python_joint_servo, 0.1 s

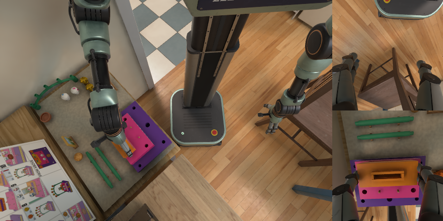R joints -30 28 111 13 -72 152, 288 -386 900, 14 -16 -98, -76 -65 0, 118, tips 0 -68 146, 12 67 147, -12 67 147. L joints -7 6 28 -2 -24 2, 144 333 625, -3 12 -99, -100 1 4, 126, tips 0 75 145, 12 -74 147, -12 -74 147. Torso joints 930. Base. Camera 386 -156 1592, -30 -6 -95, 1 100 -7
right.servo_j([-0.527, 0.486, 1.929, 0.234, -1.258, 2.656])
right.gripper.move(0.118)
right.move_thumb(0.000, -0.068, 0.146)
right.move_index(0.012, 0.067, 0.147)
right.move_middle(-0.012, 0.067, 0.147)
left.servo_j([-0.116, 0.110, 0.492, -0.036, -0.412, 0.032])
left.gripper.move(0.126)
left.move_thumb(0.000, 0.075, 0.145)
left.move_index(0.012, -0.074, 0.147)
left.move_middle(-0.012, -0.074, 0.147)
torso.move(0.930)
base.move(0.000, 0.000, 0.000)

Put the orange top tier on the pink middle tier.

right.servo_j([-0.525, 0.483, 1.923, 0.232, -1.255, 2.653])
right.gripper.move(0.104)
right.move_thumb(0.000, -0.042, 0.150)
right.move_index(0.012, 0.047, 0.151)
right.move_middle(-0.012, 0.046, 0.150)
